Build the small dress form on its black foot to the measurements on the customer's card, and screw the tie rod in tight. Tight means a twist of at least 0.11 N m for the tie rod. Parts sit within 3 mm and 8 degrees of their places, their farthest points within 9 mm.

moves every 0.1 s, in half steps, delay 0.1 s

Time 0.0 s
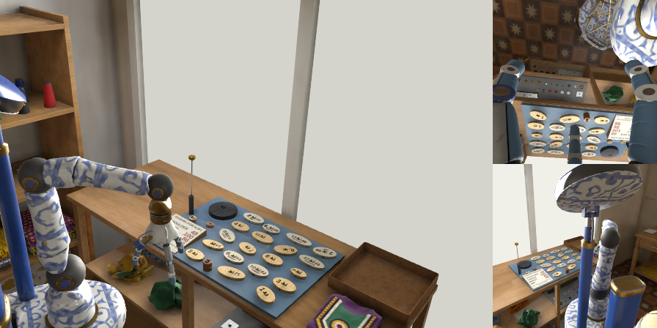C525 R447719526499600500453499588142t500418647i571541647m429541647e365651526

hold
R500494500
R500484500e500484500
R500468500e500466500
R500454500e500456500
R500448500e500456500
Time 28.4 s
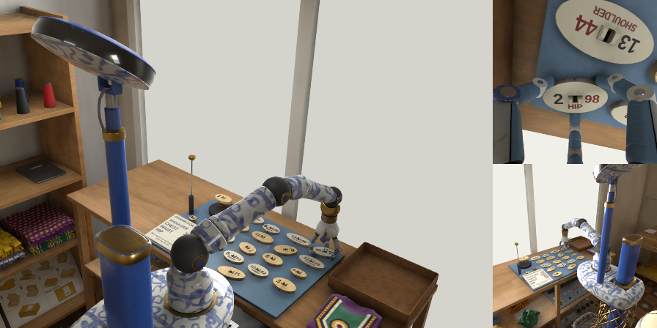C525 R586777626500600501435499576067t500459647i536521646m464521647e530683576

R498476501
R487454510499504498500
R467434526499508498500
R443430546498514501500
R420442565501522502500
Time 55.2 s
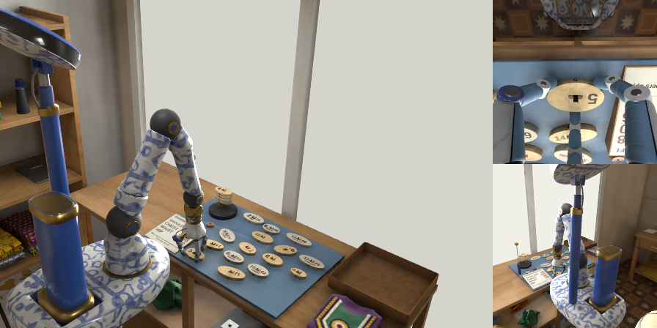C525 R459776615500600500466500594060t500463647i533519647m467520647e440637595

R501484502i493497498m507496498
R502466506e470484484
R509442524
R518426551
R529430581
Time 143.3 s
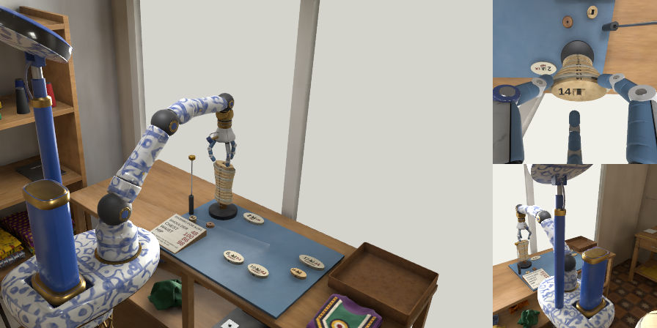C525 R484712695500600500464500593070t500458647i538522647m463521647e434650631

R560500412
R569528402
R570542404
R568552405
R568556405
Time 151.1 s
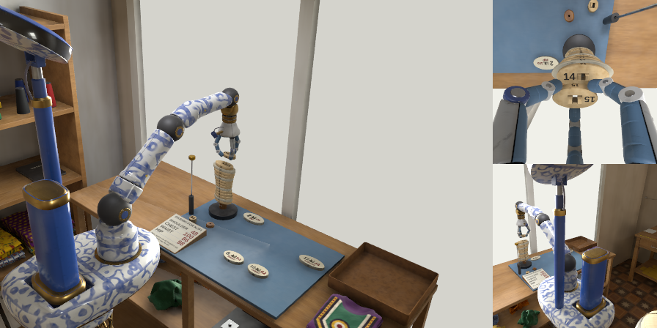C525 R488708699500600500465500594043t500471646i525515646m474515646e438656635

R477520496500498500500
R474528495500496500500
R481526496
R493522498
R500516500
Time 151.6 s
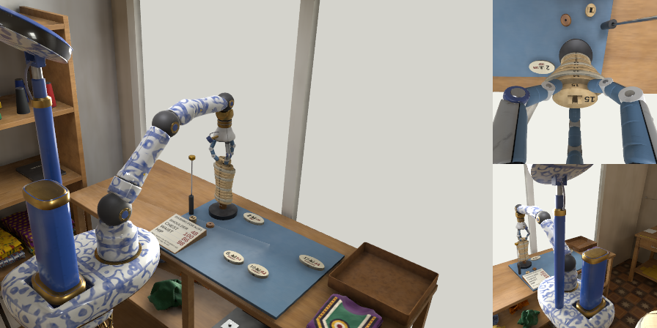C525 R483714698500600500464500593043t500471646i525515646m474515646e434651632

R501512502
R500508500
hold
hold
hold
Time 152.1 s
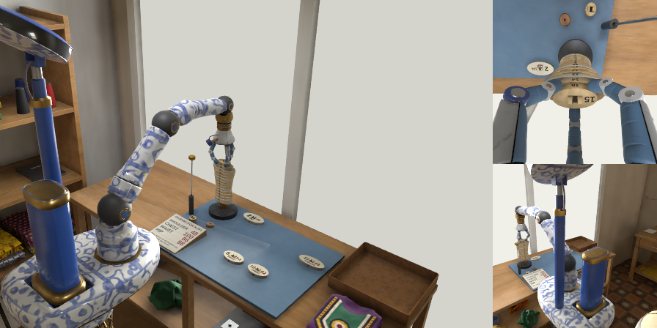C525 R483717698500600500464500593043t500471646i525515646m473515646e434651632

R500500500t500502500i497499500m504498499
R500498500t500499500i499500500m501500500
Ri501500500m499500500
Rt500498500i501501500m499501500
Rt500498500i502501500m498501500
Rt500497500i503502500m498501500
R502496499t500493500i506503500m495503500
R500492500
R499482498i504502500
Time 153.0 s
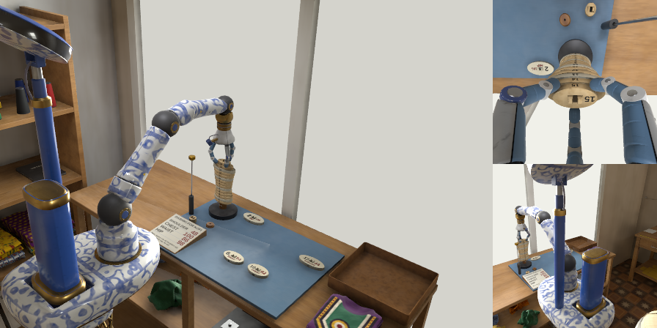C525 R483716698500600500464500593052t500467646i529517646m470517647e434651632

R496470495
R488456481t500499500
R477452464500502500500
R462470440
R451502423500502500500
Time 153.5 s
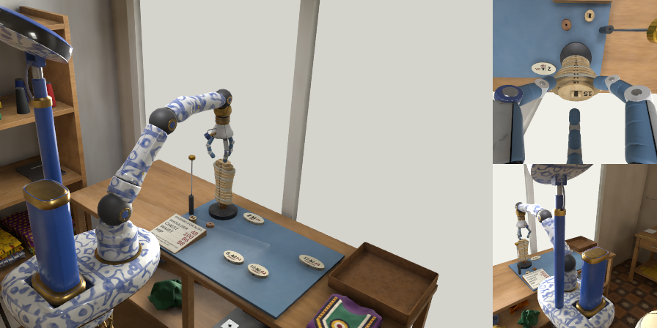C525 R481708694500600500464500593060t500462646i532519646m467519647e431646628

R451544424500502500500
R460578441498504501500
R466604462498504501500
R465612477498504501500
R460614490498504501500
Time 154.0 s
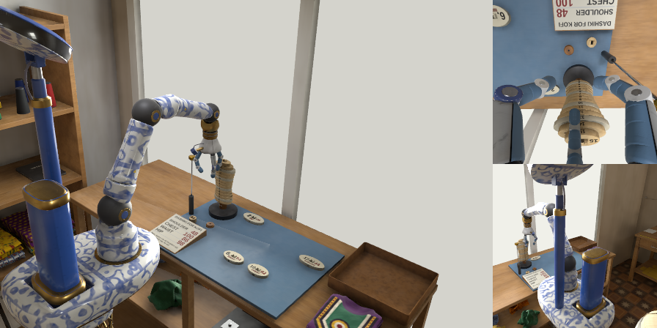C525 R469721677501600501467500594060t500462646i533519646m467519647e421635615

R455614500500504500500e499512530
R453614505500504500500
R452610508501504502500
R458604508501504502500
R466592507
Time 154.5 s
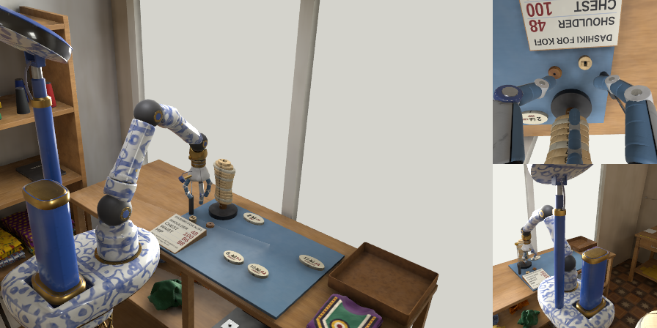C525 R457752677500600500471500596060t500462646i533519646m467519647e422639623

R478568504
R490542502
R497520499
hold
hold
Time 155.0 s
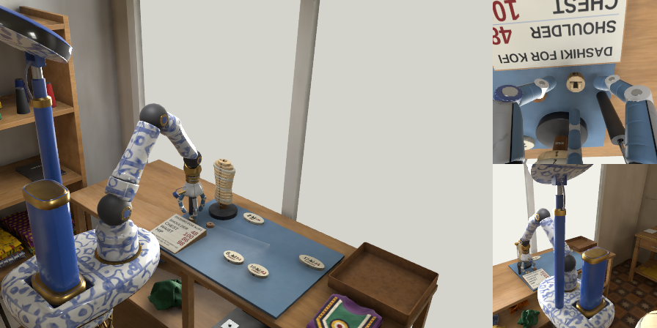C525 R452768678500600500472500596060t500462646i533519646m467519647e425644630

hold
hold
R500504500t500503500i498499500m503499500
R501510502500502500500t500505500i496498500m505498500
R499514503
R498516501t500505500i496498500m504497500
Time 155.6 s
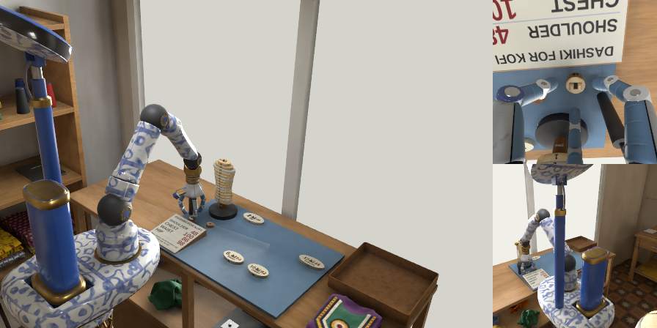C525 R452769678500600500472500596054t500465646i530518646m470518647e425645631

R500516500t500505500i496498500m504497500
R500516500i496498500m504498500
R500516500m503499499
R500516500t500505499i494496498m507496498
R500514500t500501500i500499500m501499500
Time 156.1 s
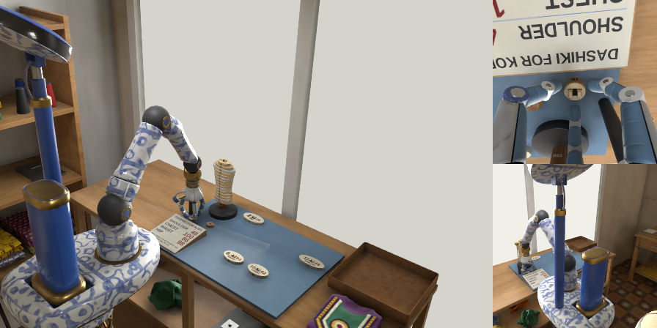C525 R452774678500600500473500596042t500471646i525515646m475515646e426647633

R500512500t500504499i496497499m504497499
Rt500498501i502501501m497501501
R500502500
hold
Rt500499500
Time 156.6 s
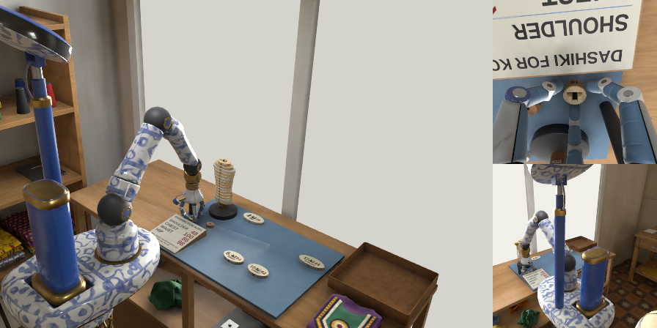C525 R452776678500600500473500596040t500472647i524514646m476514646e427648634

Rt500503499i498499500m502499500
Rt500509500i493496500m507496500
Rt500512500i490494500m510495500
Rt500510500i490495500m510495500
Rt500502498i496498498m504498498
Rt500504496i493496495m507496495
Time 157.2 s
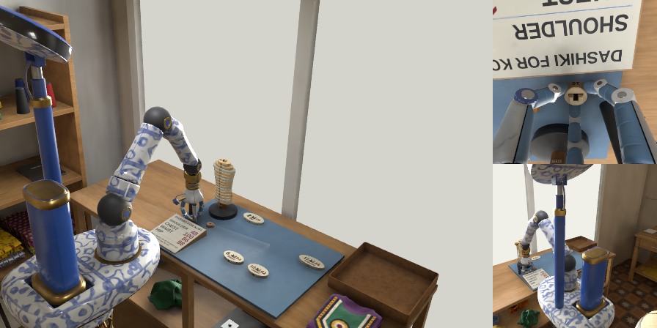C525 R452776678500600500473500596028t500479648i520511648m481511648e427648634

R500500500
R502486499m507497497
R502468499i493497497
R508438499t500504499m506497498
R516412498
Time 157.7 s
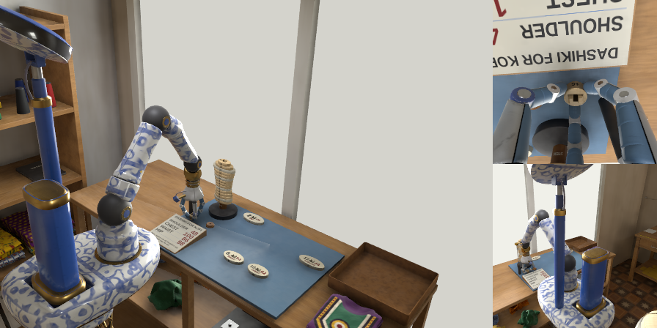C525 R452771678500600500473500596028t500479646i520511646m481511646e426647633

R528392495500498500500
R539386496500496500500
R548384496
R551384498500496500500
R548384503
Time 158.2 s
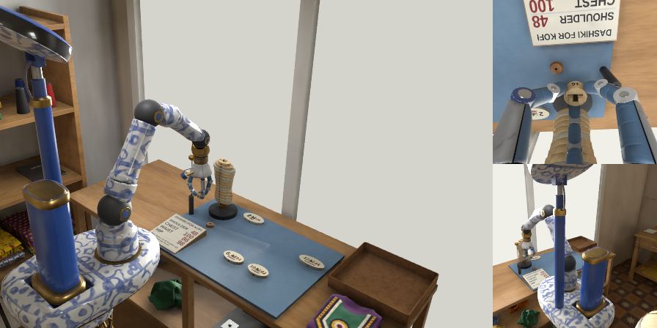C525 R462742677500600501471499596028t500479646i520511646m481511646e422638620

R544384509498496501500
R538384520498494501500
R532386533
R533402552499496498500
R539422568499496498500
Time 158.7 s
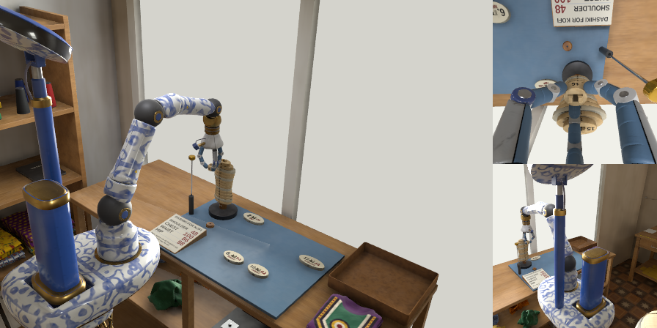C525 R472712683500600500467500594028t500479646i520511646m481511646e423636617

R546458581
R546490581500498500500
R534512560
R517520534
R506514515
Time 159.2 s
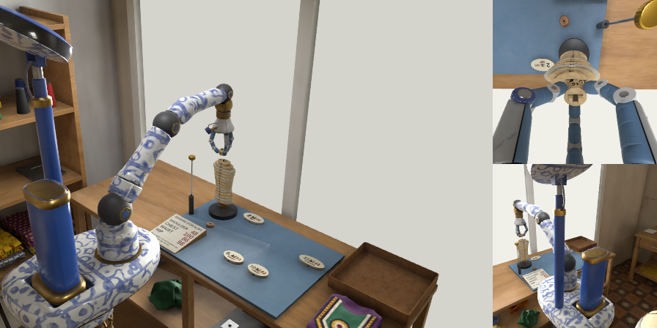C525 R482705700500600500465500594028t500479646i520511646m481511646e434652634

hold
hold
hold
R503506492
R508514486
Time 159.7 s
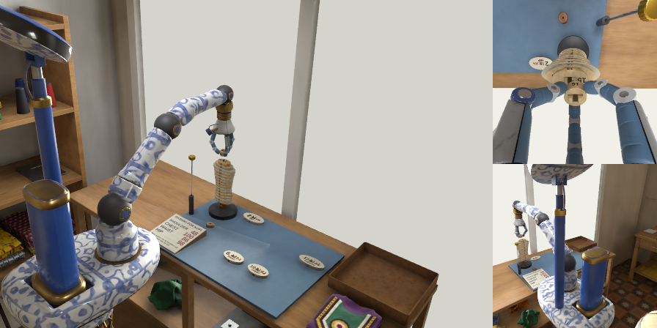C525 R483707701500600500465500594028t500479646i520511646m481511646e435654635

R508520486500502500500
R505524492
R501520497
R500514500
R500508500
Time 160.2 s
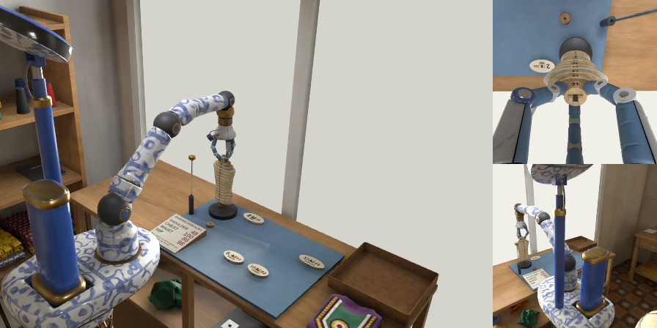C525 R484712699500600500466500594028t500479646i520511646m481511646e435652633

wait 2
Rt500503499i496497499m505497498
R500498500t500501499i498499499m502499499
Rt500499500i501500500m499500500
Rt500499500i501501500m499501500
Rt500498500i501501500m498501500
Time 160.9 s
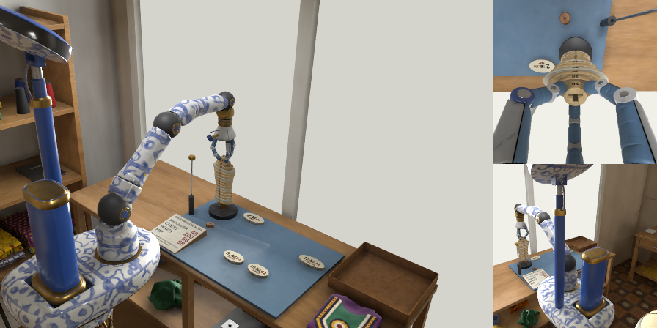C525 R484713699500600500466500594030t500478646i520511646m480511646e435652633

Rt500497500i502501500m498501500
R500498500t500494500i505503500m495503500
R500492500t500494500m495503500
R500476500t500495500m496503500
R499460498
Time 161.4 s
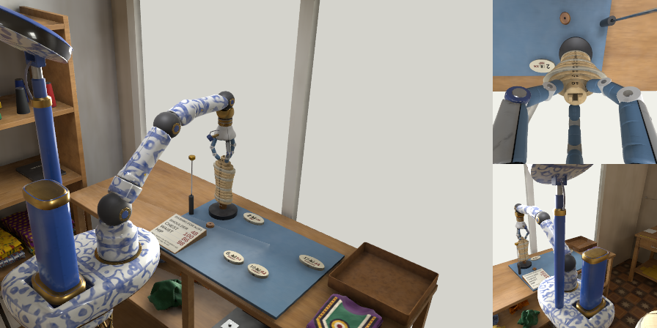C525 R484712699500600500466500594040t500472646i525514646m476513646e435652633

R499450498i501501500
R499452498
R500470500
hold
hold
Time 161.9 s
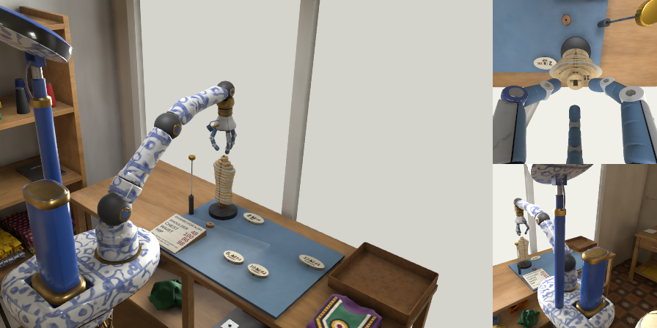C525 R484701699501600500466500594045t500469646i527515646m474515646e436654634

hold
hold
Rt500492503i506504503m493504503
Rt500476505i521512505m479512505
Rt500460502i535520502m465520502
Rt500461498i537521497m463521497
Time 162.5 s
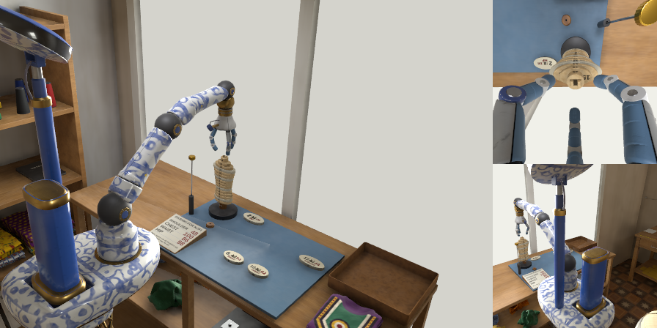C525 R484701699500600500466500594075t500454651i539522651m461522651e436654634

Rt500472496i526515495m474515495
hold
Rt500494498
hold
hold
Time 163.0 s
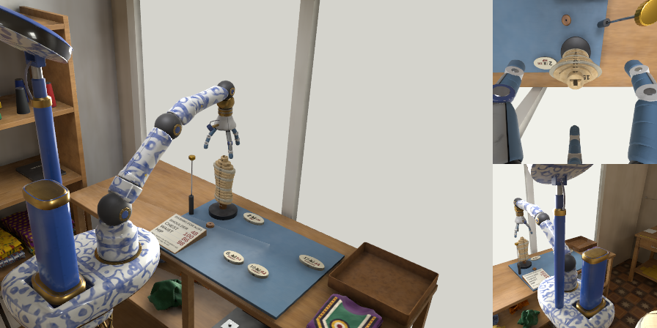C525 R484701699500600500466500594142t500418647i571541647m429540647e436654634

R501488497t500506500i497499500m503499500
R505482492500502500500t500512500i492496500m508496500
R514498480t500512500i489494500m511494500
R521524466500504500500t500510500i490494500m510494500
R530556450500508500500t500507500i490494500m510494500
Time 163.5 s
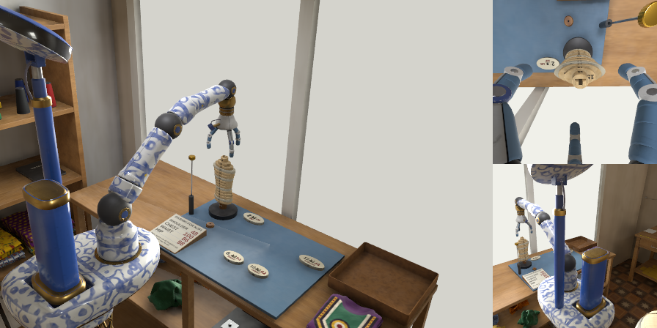C525 R486701696500600500467500594125t500430647i561536647m439535647e436653633

R534580439500512500500t500505500i490494500m510494500e494470464
R536596437500514500500t500504500i490494500m510494500e497478471
R530602439500516500500t500505500i490494500m510494500
R512606444500518500500t500507500i490494500m510494500
R491610450500520500500t500508500i490494500m510494500
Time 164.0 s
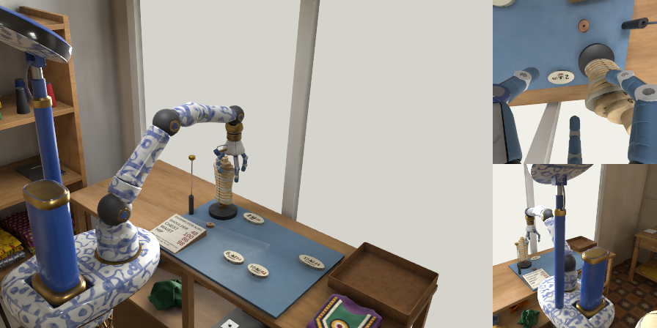C525 R494724681500600500479500598097t500439647i547527647m453527647e436647625

R465610464500520500500t500509500i490494496m510494496
R446604476500518500500t500509499i490494491m510494491
R438594483500516500500t500509500i490494488m511494488
R443580486500514500500t500509498i496498494m504498494
R458558491500510500500t500511493i496498494m504498494
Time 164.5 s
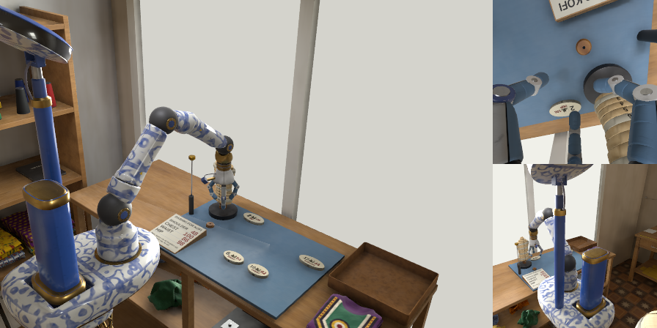C525 R483752672500600500495500600062t500453646i530517637m470517637e434645624

R473538496t500512489
R482524498500502500500t500511490i499500500m501500500
R489518498500502500500t500507499i496498498m504498498
R490516497t500497503i499499499m501499499
R490516497501502502500t500499499
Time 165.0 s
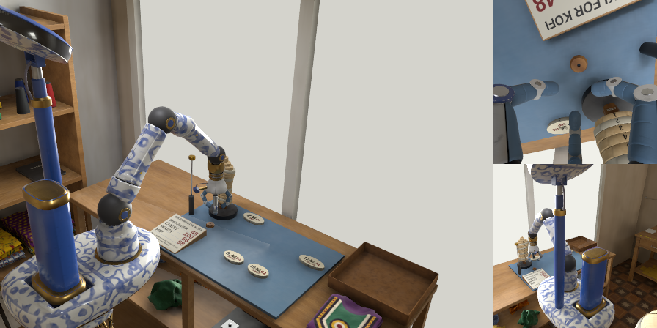C525 R477761671500600500500500600047t500468637i527516633m473516633e432645626

R491516499t500501496i500500499m501499499
R490518497500504500500t500504497i496498498m504498498
R490518497t500502497i501500500m499501500
R491518499500502500500
R491518499i502501501
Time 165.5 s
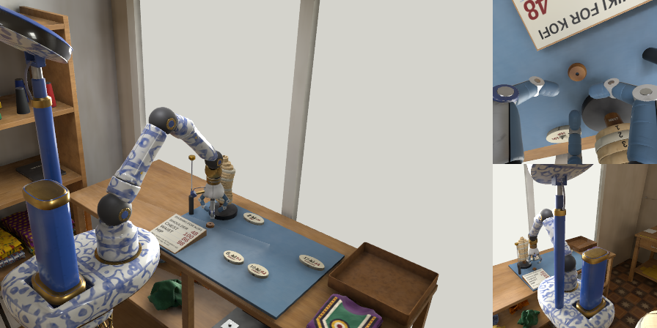C525 R474765671500600500502500600044t500469634i525515632m475515632e433646627

R491518499500502500500
R493518498
R493518498500502500500
R496518500
R496518500
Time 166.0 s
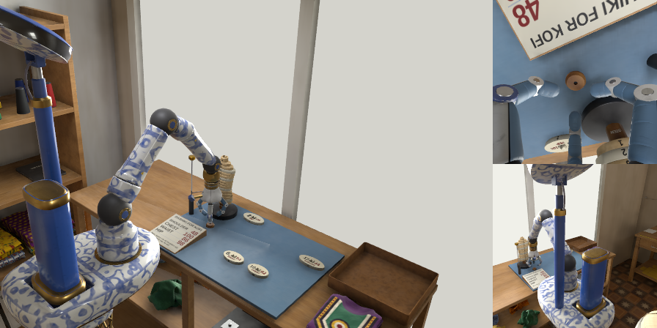C525 R472770670500600500504500600047t500469633i527515632m473516632e433648629

R496520500500502500500
R497520499
R499518498
R500516500
hold
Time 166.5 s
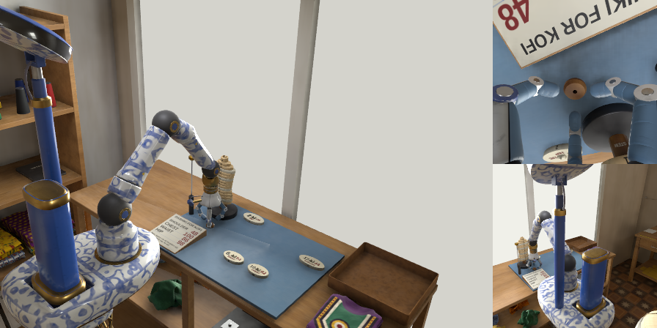C525 R471775670500600500505500600047t500469633i527515632m473516632e435650631

R500502500
hold
hold
R500498500500522500500
R500496500500544500500
R500498500500560500500
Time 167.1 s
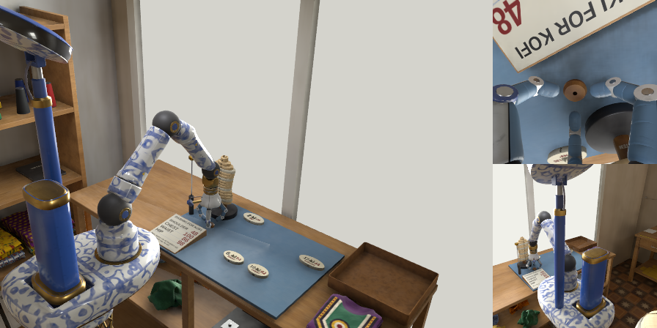C525 R471776670500600500515500599047t500469633i527515632m473516632e435651632

R500498500501570502500
R500500500501576502500
R500500500500574500500e476504520
R498500501500574500500
R498500501500574500500
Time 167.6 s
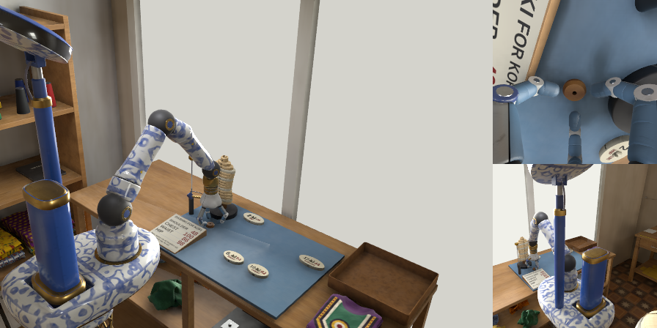C525 R471776670500600500572500569047t500469633i527515632m473516632e430651636

R500500500500574500500
R500500500500574500500
R500500500500576500500
R500500500500574500500
R500500500500574500500
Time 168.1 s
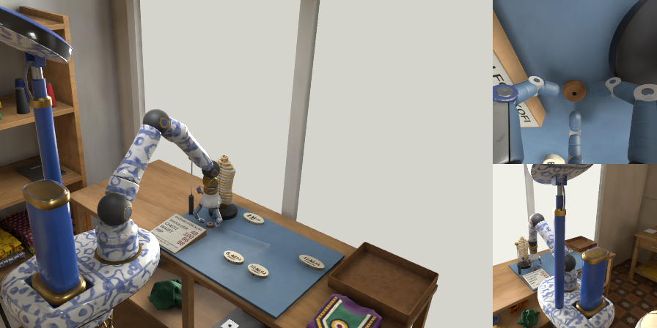C525 R471776670500600500600500507047t500469633i527515632m473516632e425653640

R500500500500574500500
R500502500500564500500
R500504500500552500500
R500502500500532500500
hold
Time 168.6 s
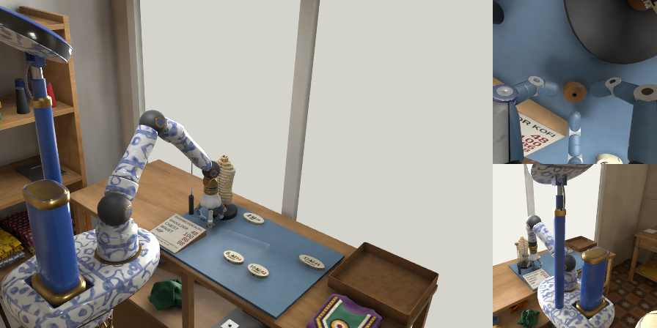C525 R472776670500600500587500451047t500469633i527515632m473516632e421655644

hold
hold
R499508496
R498516494502500499500
R499520496
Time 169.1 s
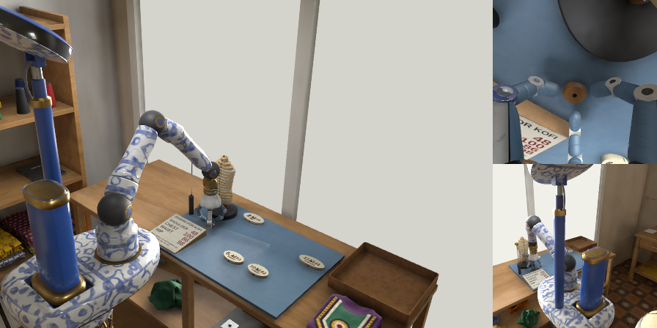C525 R471777670500600500586500450047t500469633i527515632m473516632e420655645

R501518497
R499512498
R500504500
R500500500
hold
Rt500502500i498499500m502498500
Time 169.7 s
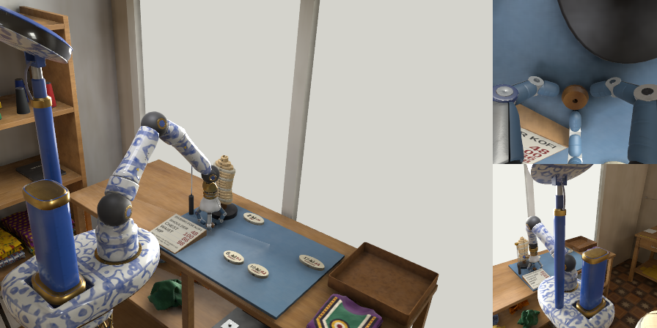C525 R471781669500600500586500450047t500469633i527515632m473516632e422657645

Rt500504500i496498500m504497500
Ri496498500
Rt500504500i496498500m504498500
Rt500505500i496498500m504498500
Rt500505500i496498500m504498500
Ri496497500m504498500
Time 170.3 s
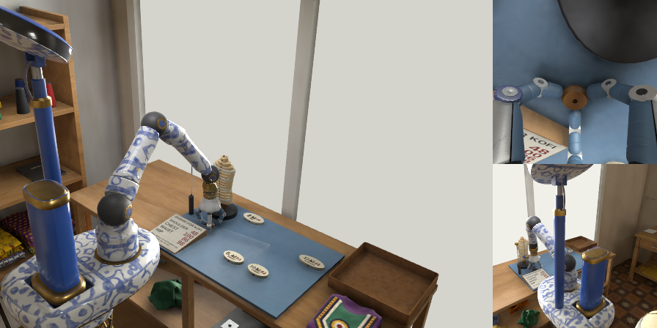C525 R471781669500600500586500450036t500474633i522513632m478513632e422657645

R500502500t500499500i500499500m501500500
Rt500501498i496497497m503498498
R500502500t500504497i493496495m507496496
Rt500506497i491495495m509495495
hold
Rm507496496
R500500500m507496496
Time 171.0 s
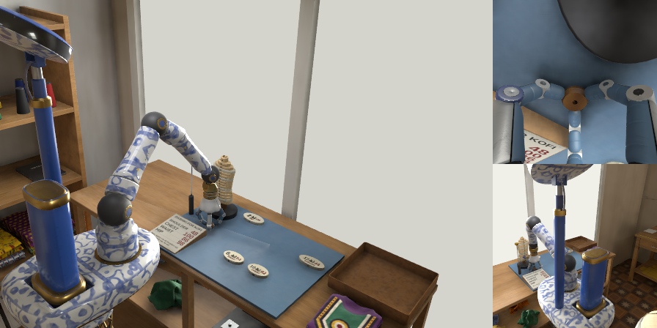C525 R471781669500600500586500450030t500476632i520511632m480511632e422657645

Rt500503499i495497498m504498498
hold
R500496500
R500488500
R500478500
R500468500
R499442498
R499416498
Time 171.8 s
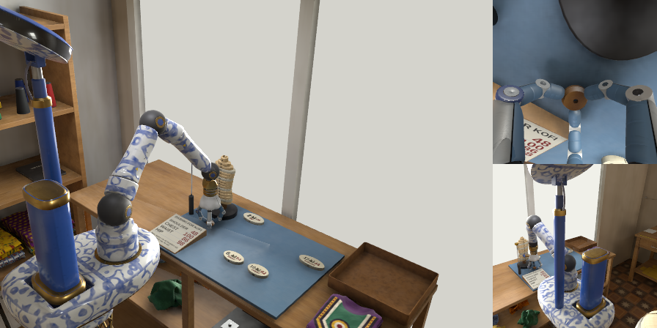C525 R471777669500600501586500450030t500476632i519511632m480511632e420655644

R499394498t500503498i495497497m505497497
R500384500t500504498i494496497m506496497
R502380499t500505497i493496496m507496496
R501380497498498501500
R500376500i493496495
